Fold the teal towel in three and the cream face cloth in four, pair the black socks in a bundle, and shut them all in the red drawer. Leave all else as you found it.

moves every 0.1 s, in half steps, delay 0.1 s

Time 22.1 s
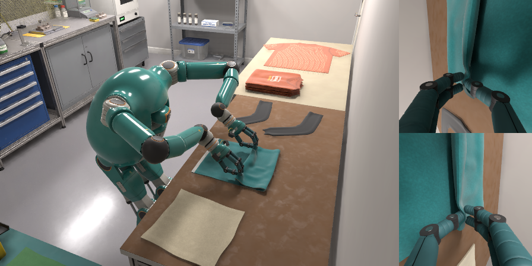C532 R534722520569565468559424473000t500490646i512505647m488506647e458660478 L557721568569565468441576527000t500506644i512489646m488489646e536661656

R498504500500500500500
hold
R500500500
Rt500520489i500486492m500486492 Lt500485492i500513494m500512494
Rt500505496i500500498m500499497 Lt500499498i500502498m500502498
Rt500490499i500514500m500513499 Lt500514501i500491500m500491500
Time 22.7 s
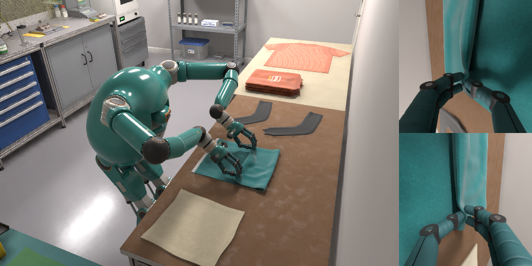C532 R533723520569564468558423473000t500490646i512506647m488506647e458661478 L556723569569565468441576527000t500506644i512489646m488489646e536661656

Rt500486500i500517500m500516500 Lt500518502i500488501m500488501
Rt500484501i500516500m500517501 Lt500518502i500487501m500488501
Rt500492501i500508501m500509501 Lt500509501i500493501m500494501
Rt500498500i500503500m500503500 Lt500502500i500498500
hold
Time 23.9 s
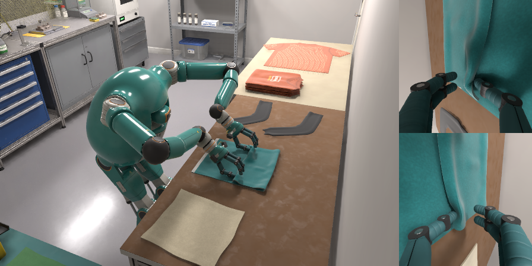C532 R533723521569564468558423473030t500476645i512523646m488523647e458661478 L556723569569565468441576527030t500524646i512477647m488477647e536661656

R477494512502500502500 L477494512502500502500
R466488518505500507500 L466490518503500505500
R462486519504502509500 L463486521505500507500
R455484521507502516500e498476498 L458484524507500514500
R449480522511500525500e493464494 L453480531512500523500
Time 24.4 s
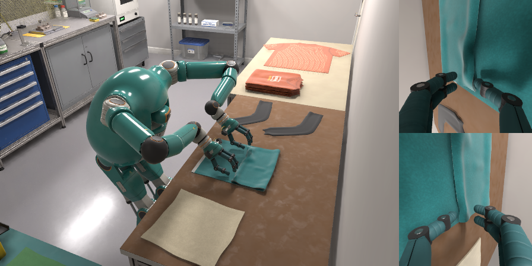C532 R525721524566569469562427471030t500476645i512523646m488523647e457660477 L548720573566569469438573529030t500524646i512477647m488477647e536660657

R442472525516500532500e487458493 L446474536516500532500
R438470526519500538500e485456493 L443470541521500539500
R433468527522500543500 L442468543522500543500
R431470527521500545500 L440470545521500545500
R431470529521500547500 L438470543521498547500
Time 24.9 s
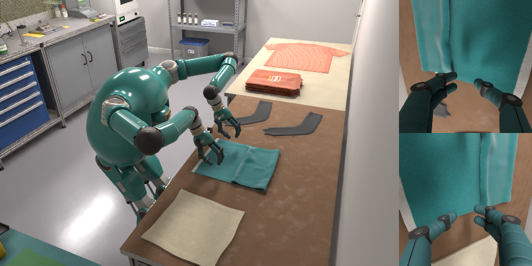C532 R508713531539590482582457461030t500476645i512523646m488523647e454650475 L533713583540590482419543539030t500524646i512477647m488477647e535650663

R433480529523500548500 L439480541523498548500e494472511
R442490527522500543500 L444490534522500543500
R455498521519500537500 L454498523519500538500
R471504514513500525500 L471502512511500525500
L489502506506500511500
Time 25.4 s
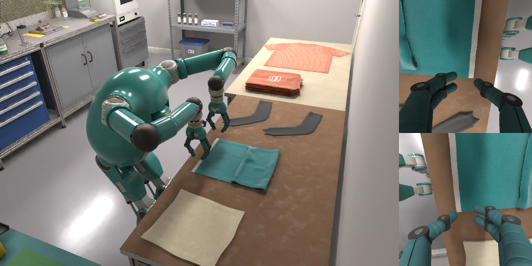C532 R492710538503600499590497457030t500476645i512523646m488523647e452646475 L517710592503600499410503543030t500524646i512477647m488477647e534644665

hold
R500500500500500502500
hold
hold
R500514500498500498500 L500514498498498498500
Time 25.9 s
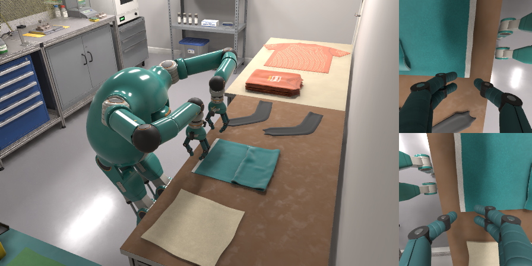C532 R491710539500600500590500457030t500476645i512523646m488523647e452647475 L516710593500600500410500543030t500524646i512477647m488477647e534645665

R500534498495500493500 L503534495495496493500
R501552496496500491500 L505552495496494491500
R501560496496500491500 L505562495496494491500
R500558498 L503558496
R500548500 L500546498
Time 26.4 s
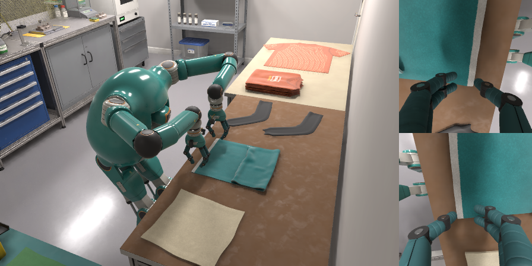C532 R491722538506600497590494458030t500476645i512523646m488523647e453652474 L517722592506600498408507539030t500524646i512477647m488477647e535650664

R502532500 L502530500
R500516500 L500518500
R500506500
R500506498
Rt500499501
hold
Li500501500m500501500
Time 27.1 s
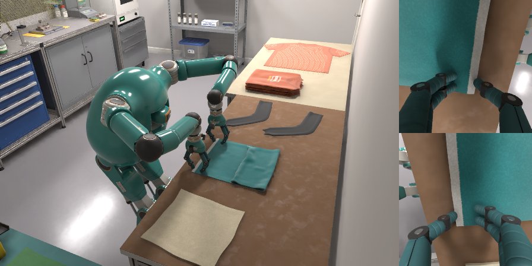C532 R491727538506600497590493458030t500477645i512523646m488523646e453656474 L517727592507600497408507539029t500523645i512477647m488477647e536655663

Rt500504500i500496500m500495500 L502504498t500496501i500505500m500506500
R505504497 L504504499
Ri500496500 L507504497t500496500i500505500m500506500
R505504497t500503500i500496500m500495500 L507504497t500495500i500505500m500506500
R505504497t500503500i500496500 L507504497t500495500i500505500m500506500
R505504495i500496500m500496500 Li500505500m500506500
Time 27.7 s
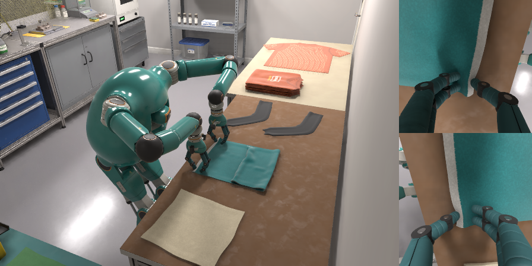C532 R492727538506600497590493458019t500481645i512518646m488518646e453656475 L519727591507600497408507539016t500517645i512483647m488484647e536655663

R505506495t500503501i500496500m500496500 L505504497t500496500i500505500m500506500
R505506497t500503501i500496500m500496500 L507504497t500496501i500505500m500506500
R505504497t500503501i500496501m500496501 L507504497t500496501i500505500m500506500
R507504495t500504501i500496501m500496501 L504504499t500495500i500505500m500506500
Rt500504500i500496500m500496500 L504504499t500494500i500505500m500506500
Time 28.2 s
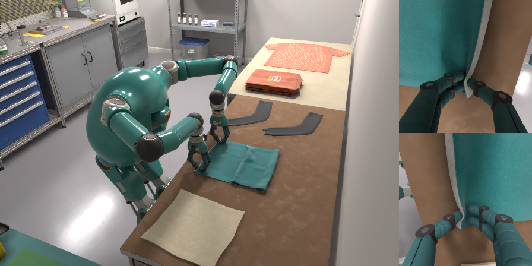C532 R493727537506600497590493458009t500486645i512512646m488512646e453656475 L520727591507600497408508539003t500511646i512490647m488492647e536655663

R505506497t500505500i500495500m500495500 L507504497t500493500i500505500m500504500
R505506497t500505500i500495500m500495500 Lt500498499i500506500m500501499
Rt500505500 Li500507499
Rt500501499i500495500m500495500 Li500508499
Ri500494500m500494500 Lt500486495i500508496m500509497
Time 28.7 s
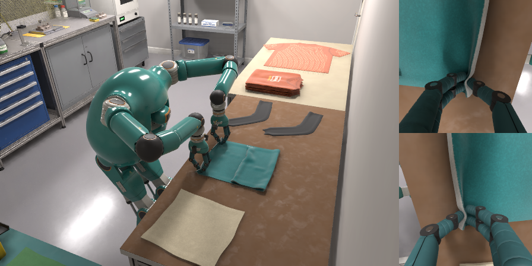C532 R494727537507600497590493458001t500489647i512508647m488508647e454656475 L521727590507600497408508539001t500511647i512494648m488493647e536655663

Ri500493499 Lt500478490i500513493m500515494
Rt500504499i500497499m500498499 Lt500473486i500518490m500520491
Rt500514495i500492496m500493496 Li500518490
Rt500522490i500486492m500487493
Rt500525487i500482490m500483491
hold
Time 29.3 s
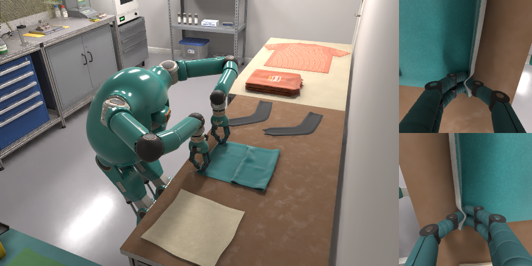C532 R495727537507600497590493458000t500490646i512505647m488505646e454656475 L521727590507600497408508539000t500509646i512494647m488495647e536655663

hold
hold
R510488492 L513488496
R525470487 L527470489
R541450480 L540450482500502500500m500518491
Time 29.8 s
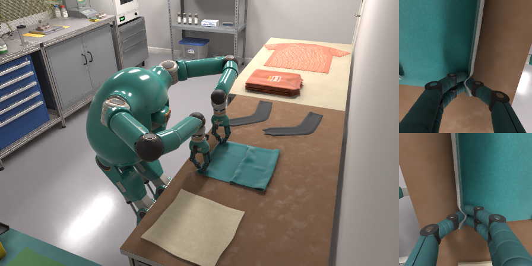C532 R496725536506600497590493458000t500491646i512505646m488504646e454656475 L523725589507600497408507539000t500508646i512494647m488495647e536654663

R550438475 L546440477
R554432474 L550434473498502498500
R556432475498500498500 L554436474500504498500
R561438471 L559440471500504498500
R568446469498500498500e519474518 L564448468499502496500
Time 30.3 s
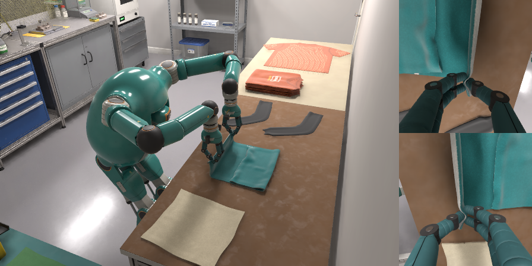C532 R510709529507600497590492457000t500491646i512504646m488504646e455649476 L536709583507600497409508541000t500508646i512494647m488495647e535648660

R575462464499500496500e521482518 L573464464497502495500
R581478461497500493500e526494522 L579478461497502493500
R584502460495500493500e530508522 L579500461498500491500
R581518461496500491500e530514522 L577516461496500491500
R575534464497500493500 L572532466495500493500
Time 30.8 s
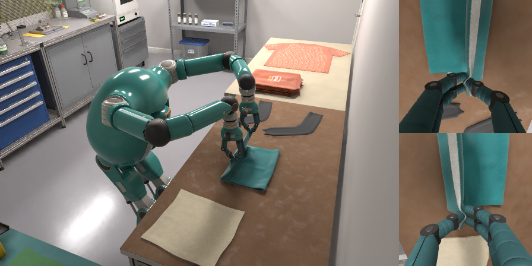C532 R532703519511599494590487458000t500491646i512504646m488504646e461646482 L556703573512599495410513542000t500508646i512494647m488495647e536645651

R568540469497500493500 L566534468497500493500
R556550475 L554546474499500496500
R549552477 L546548477
R543552480 L541548480498500498500
R538550483 L537546481
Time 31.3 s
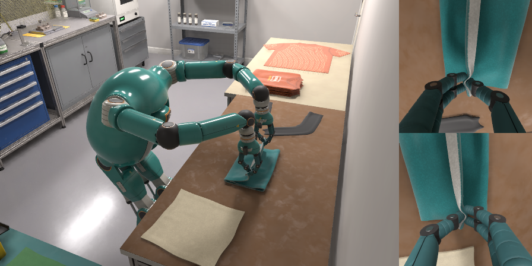C532 R548714512514599493589484458000t500491646i512504646m488504646e469653488 L572714566515599494411516542000t500508646i512494647m488495647e536652640

R531544486 L532540484
R525532489 L523530488
R514518493 L511516494
hold
L500500500
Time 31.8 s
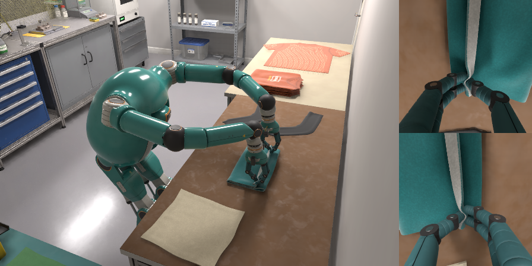C532 R555723509515599493589484458000t500491646i512504646m488504646e474659494 L578722563515599493411517542000t500508646i512494647m488495647e535658633

hold
Rt500522488i500484492 Li500517491
Rt500514492i500492495m500492495 L500500498t500485491i500509494m500510494
Rt500498498i500507499m500507499 Lt500502497i500494498m500494498
Rt500487499i500517500m500517500 Lt500514500i500484500m500484500
Rt500484501i500518501m500518501 Lt500517500i500483500m500482500
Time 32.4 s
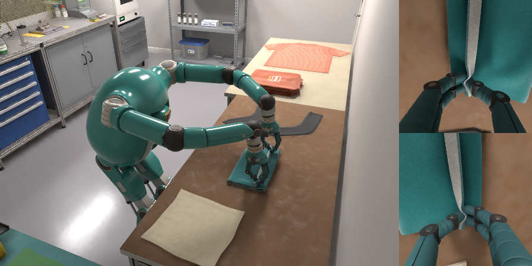C532 R554723509515599493589483458000t500490645i512506646m488506646e474659493 L578722563516599493411517542000t500509645i512493646m488493646e535658633

Ri500514501m500514501 Lt500515501i500487501
Rt500495501i500506501m500506501 Lt500506500i500494500m500494500
Rt500499500 Lt500501500i500499500
Lt500499500
R502500500 L502500500
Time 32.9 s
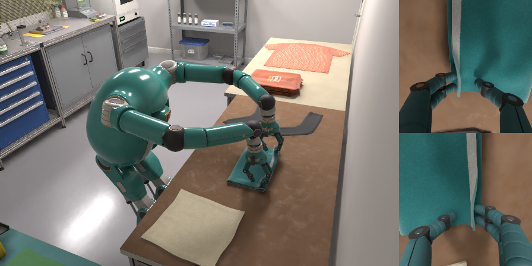C532 R554723508515599493589483458031t500476646i512524647m488524647e474659493 L578722563516599493411517542031t500525646i512477646m488476646e535658633

Rm500499500
Lm500501500
R500498498 L500498498
hold
R502498498 L502498498
R511492496 L509492496
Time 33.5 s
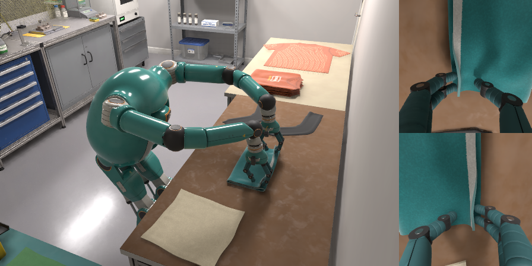C532 R555722508515599493589483458030t500476646i512524647m488523647e474659494 L578722563516599493411517542030t500524646i512477646m488477646e535658633

R518484491 L518484491
R520472492 L520472490
R516462493 L516462493
R500448500e502468502 L500446500
R478442510502498502500e489462485 L478442510500500502500
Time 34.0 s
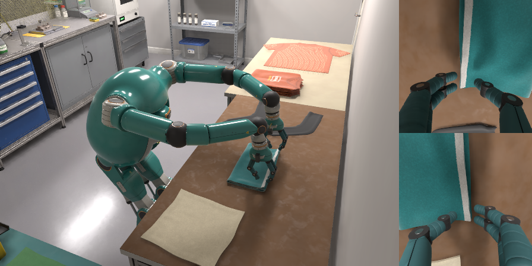C532 R559717506515599493589483458030t500476646i512524647m488523647e477657497 L582716561515599493411517542030t500524646i512477646m488477646e534655628

R446456524e468470459 L440458525501498504500
R415480538501498504500e451482441 L407482536503496507500
R397492544503496507500e446486442 L391494545503496507500e511482576
R390496547504496509500e449488449 L382500548504496509500e503478568
R390498549504496509500e451490458 L380500549504496509500e502486560
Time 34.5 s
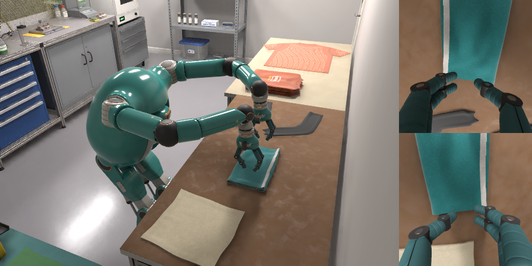C532 R542707514512599494591486460030t500476646i512524647m488523647e467650486 L564707568513599494409514540030t500524646i512477646m488477646e536649642

R390500549504496509500e456492465 L380502549504496509500e500492551
R390500549504496509500e459492469 L380504549504494511500e498492542
R390496547504496509500 L380500547504494511500
R390500547504496509500 L383502546504496511500
R394500548502496509500 L387500544504496509500
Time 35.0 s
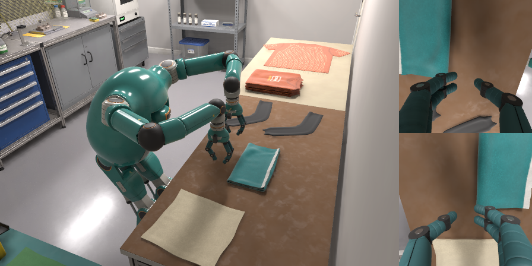C532 R513707527506600498593494463030t500476646i512524647m488523647e455647477 L532706580506600497407506536030t500524646i512477646m488477646e535645656

R412500539502496509500 L405500538505496507500
R433500529503498507500 L427500530503498507500
R462502519 L458500516
L485502505
hold
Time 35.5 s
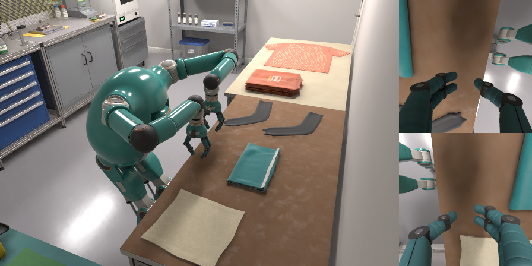C532 R492706536501600499594499465030t500476646i512524647m488523647e450646474 L510706589501600499406501535030t500524646i512477646m488477646e535644659

hold
hold
B500498500
B500495499
B501491497
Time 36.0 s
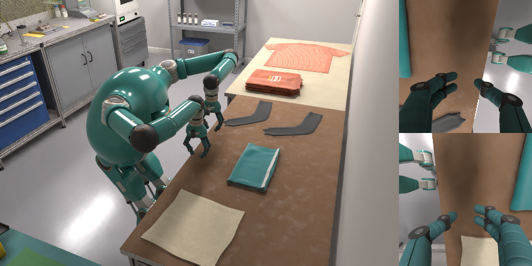C532 R492706536500600500594499465030t500476646i512524647m488523647e450646474 L509706589500600499406500535030t500524646i512477646m488477646e535645659

B501487496
B502483495
B502480495
B502477494
B502474493
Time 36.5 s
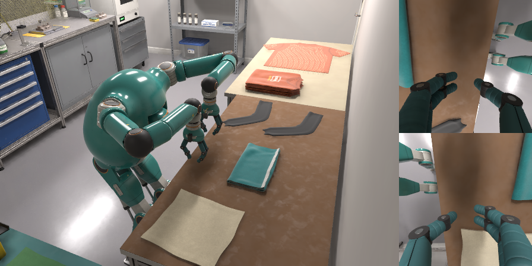C532 R488706528500600500593499464030t500476646i512524647m488523647e446646466 L507706580500600499407500536030t500524646i512477646m488477646e533645650

B503471492
B503468491
B503466491
B503465490
B504464490
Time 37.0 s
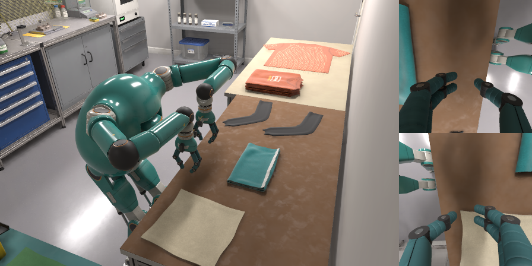C532 R481707510500600500592499461030t500476646i512524647m488523647e437646450 L501706562500600500408500539030t500524646i512477646m488477646e529645631

B504462490
B504461490
B503461489
B503461489
B504462490
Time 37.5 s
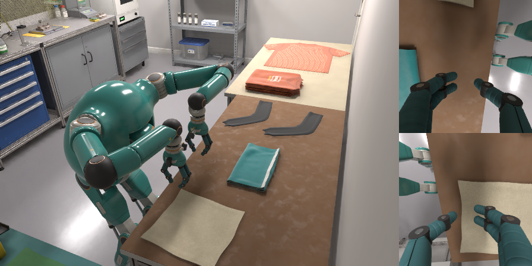C532 R471707488500600500590500457030t500476646i512524647m488523647e424646429 L493706539500600500409500542030t500524646i512477646m488477646e524645607

B504463490
B503464490
B503466490
B503468491
B503471492
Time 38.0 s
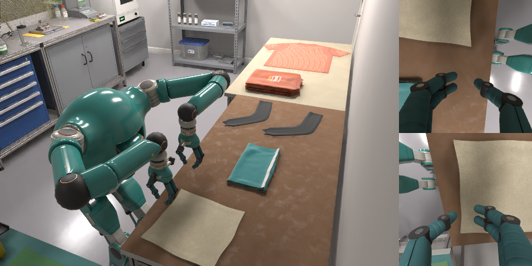C532 R460707467500600500589499454030t500476646i512524647m488523647e411646410 L484706517500600500411500546030t500524646i512477646m488477646e518645584

B503473493
B502476494
B502479494
B502483495
B501486496
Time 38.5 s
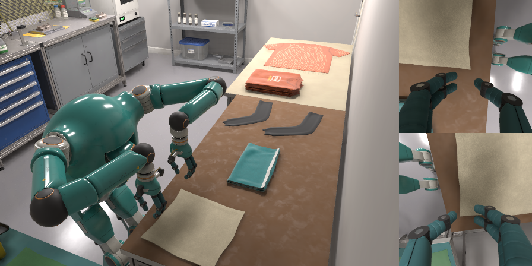C532 R451707452500600500588499452030t500476646i512524647m488523647e402646397 L477706501500600500412500548030t500524646i512477646m488477646e513645567

B501490497
B501493498
hold
hold
hold
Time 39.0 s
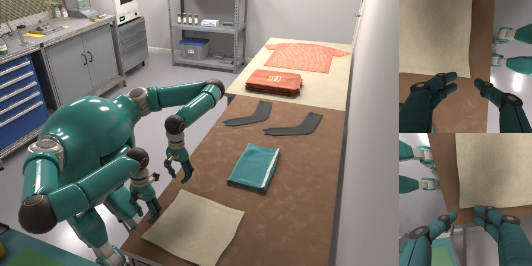C532 R449707447500600500587499451030t500476646i512524647m488523647e398646392 L475706496500600500413500549030t500524646i512477646m488477646e511645562

hold
hold
hold
R500508502498500498500 L500508500498496498500
R497522504497502495500 L500522502497490495500
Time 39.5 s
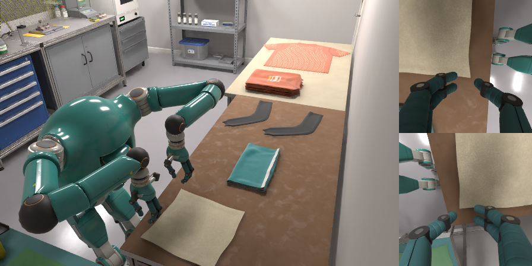C532 R449706447500600500587499451030t500476646i512524647m488523647e398646392 L475706496500600500413500549030t500524646i512477646m488477646e511645562

R497540505495504493500 L500540502498486491500
R496554507494506491500 L500554502496480489500
R496560507494506491500 L500560502496480489500
R497560505496504491500 L500558502495486493500
R498554502 L500554502
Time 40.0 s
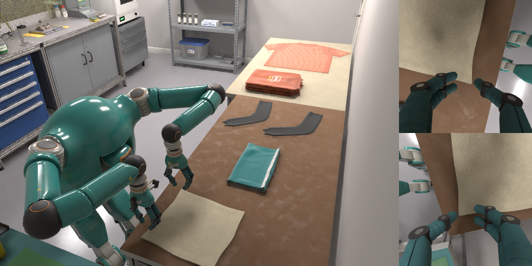C532 R448718449507600495585492448030t500476646i512524647m488523647e400652392 L475717497508600497407508536030t500524646i512477646m488477646e512650560

R500546500 L500546502498498498500
R502532498 L500532500
R500516500 L500516500500500500500
R500510500 L502508498
hold
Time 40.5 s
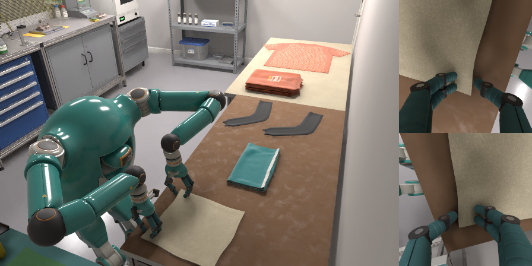C532 R448727449509599494584489447029t500477645i512524647m488523647e400658392 L474727497510599496406511533029t500523645i512477646m488477646e512656559

hold
Rt500503501i500494500m500494500 Lt500497501i500504501m500504501
R505506497 L507504497i500504500
R507504495i500494500m500494500 L509504498t500496501i500505500m500505500
R507504493t500504501i500493500m500494500 L509504498t500495500i500506500m500506500
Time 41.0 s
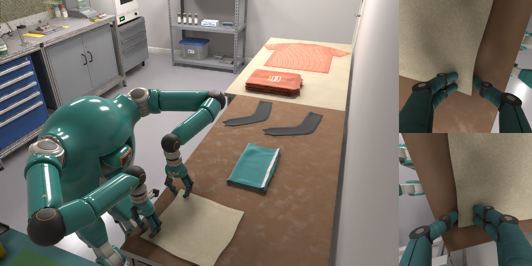C532 R448727449509599495584490447024t500479645i512520647m488519647e400658392 L475727497509600496406510533025t500522645i512479647m488479647e512656559

R505504495t500504500i500494499m500494499 L509504498t500495500i500505500m500506500
R505504495t500504500i500493499m500494499 L509502496t500495500i500505500m500505500
R505504495t500505500i500494499m500495500 L509502498t500496500i500506500m500506500
R505504495i500495500m500496500 L507502497t500495500i500505500m500506500
R505504495t500504500i500495500m500496500 L507504497t500495500i500505500m500505500
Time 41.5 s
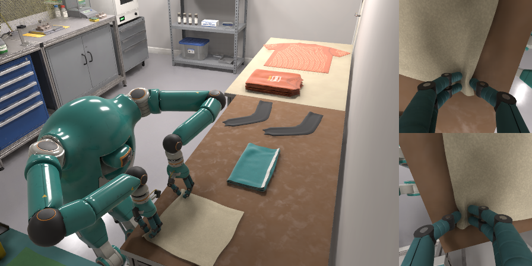C532 R449727448509599494584489447010t500484645i512512647m488511646e400658392 L476727496510599496406510533011t500515645i512487647m488487647e512656559

R505504497t500504500i500495500m500496500 L507504497t500495500i500505500m500506500
R505504497t500504500i500495500m500496500 L506502499t500495500i500505500m500505500
R505504495t500504500i500495500m500496500 L506504499t500495500i500505500m500505500
Rt500505500i500495500m500496500 Lt500496500i500506500m500506500
Rt500501500i500494500m500496501 L504504499t500499499i500507499m500506499
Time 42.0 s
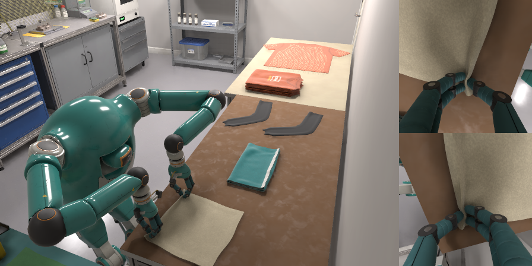C532 R451727447509599494584489447001t500488646i512506647m488506646e400658392 L478727496510599496406511533001t500511646i512492647m488493647e512656560

Rt500501499m500495500 Lt500496498i500503498m500503498
Rt500507497i500495497m500496498 Lt500486494i500509495m500509495
Rt500517493i500489494m500491495 Lt500478490i500515493m500514493
Rt500525488i500484491m500485492 Lt500474486i500519490m500519490
Rt500525487i500482490m500483491
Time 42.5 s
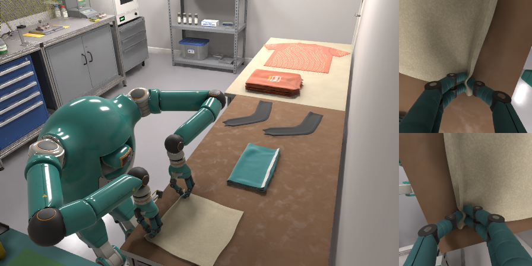C532 R451727447509599494584489447000t500488646i512504647m488504647e400658392 L478727495510599496406511533000t500510646i512494647m488495647e512656560

Li500518491
Rm500484491
R507494495502500502500 L509494498502502502500
R521476488503498505500 L523476488503506505500
R537454477503496507500 L537454479503508505500m500518491
R551436471503496507500 L549436471503512507500
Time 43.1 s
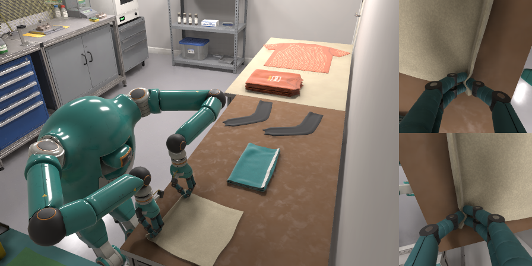C532 R453725446508600495585491448000t500490646i512503647m488503646e401657392 L480725494508600497407509535000t500509646i512495647m488496647e512655560

R557428469505496507500 L556430466504514509500
R564428466506496509500 L562430464504514509500
R573442462505496507500 L570442457503512507500
R582460457503496505500 L579460453503510505500
R587484454501496504500e549494530 L584484450502506502500
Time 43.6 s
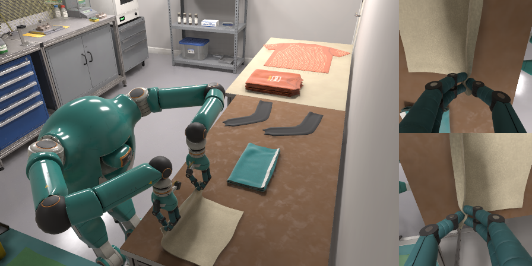C532 R469708437501600500587499450000t500490646i512503646m488503646e407650396 L496708485501600499411501546000t500509646i512495647m488496647e511648559

R587508452 L584508450
R581532455500500500500 L577530454
R569548461 L568544459
R557554469 L556550464
R548558473 L547554471
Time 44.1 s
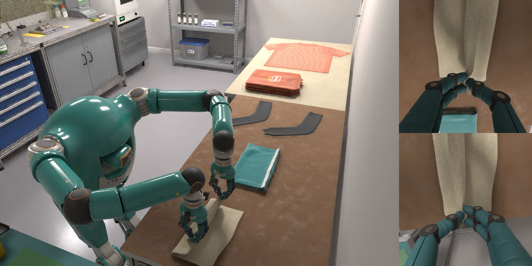C532 R491711426498600501588502452000t500490646i512503646m488503646e420653405 L517711473499600501412499548000t500509646i512496647m488496647e510652547

R539554477 L539552477
R532546482 L530544482
R520530490 L521528488
R509512496 L509514496
R502502498
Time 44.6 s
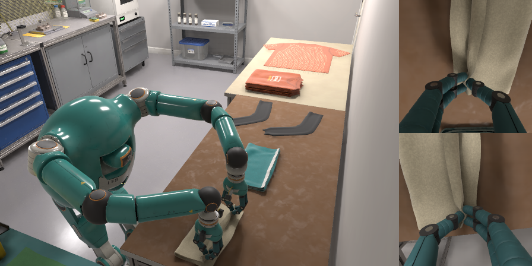C532 R501723420499600500588501452000t500490646i512503646m488503646e428660411 L527723468499600501412499548000t500509646i512496646m488496647e508658539

R500500500
hold
Rt500520489i500486492m500488493 L500500500500502500500t500479489i500514493m500515493
Rt500504496i500502498m500503498 L500500498t500493495i500502497m500502497
Rt500485499i500521500m500521500 L500498498t500509499i500487500m500487500
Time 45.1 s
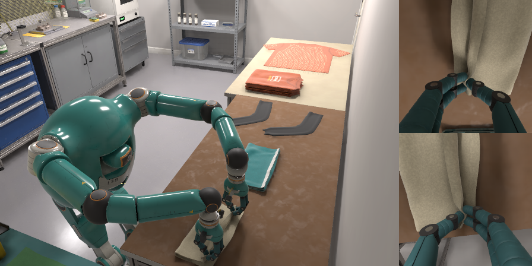C532 R501723420499600500588501452000t500490646i512503646m488503646e428661412 L527723468500600501413500548000t500509646i512495647m488496647e508659539

Rt500478500i500525500m500526501 Lt500515500i500482500m500482500
Rt500478501i500525501m500525501 Lt500517501i500481501m500481501
Rt500489500i500513500m500513500 Lt500509500i500490500m500490500
Rt500497500i500505500m500504500 Lt500503500i500497500m500497500
Lt500499500
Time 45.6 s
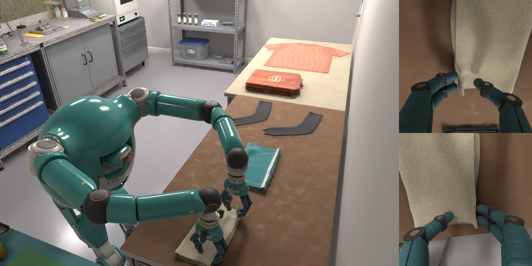C532 R501723420499600500588501452045t500468645i512530646m488530646e428661411 L527723467500600501413500549031t500525645i512477647m488477647e508659539

hold
R502498498
hold
L502500500
hold
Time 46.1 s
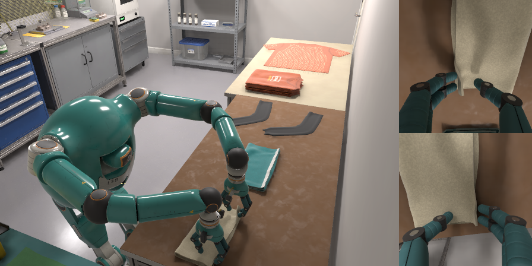C532 R502723420499600500588501452045t500468645i512531646m488530646e428660412 L527723467500600501413500549030t500524645i512477646m488477647e508659539

R502500500 L500500498
R507496497 L505496495
R514490493 L512488492
R518480491 L518480491
R518472491 L520472490
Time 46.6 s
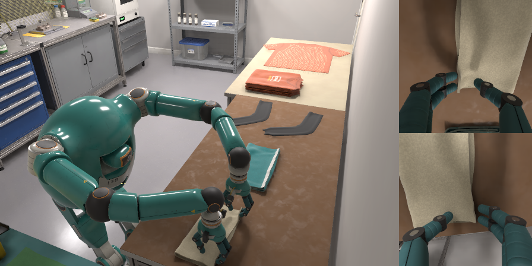C532 R504722419499600500588501452045t500468645i512531646m488530646e429660413 L529721466500600501413499549030t500524645i512477646m488477647e507658538

R514462493500502500500 L516460493
R505450495500504500500 L508446502
R496448499500516500500e495468497 L505446526500498500500
R485462503502534500500e485474485 L504456560
R478482506502550500500e478486475 L507470587500496500500e524474593
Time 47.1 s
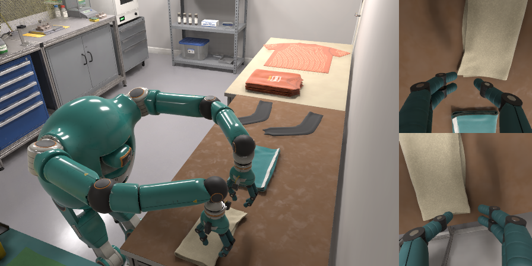C532 R505710418499600500583501444045t500468645i512531646m488530646e431654416 L532709469500600500412499548030t500524645i512477646m488477647e507652537

R474494505502560500500 L510480602
R473500505504566501500 L509486608500496500500
R470502506504570501500 L509488608
R470502506504572503500 L509486608500496502500
R472502507504572503500 L509486608
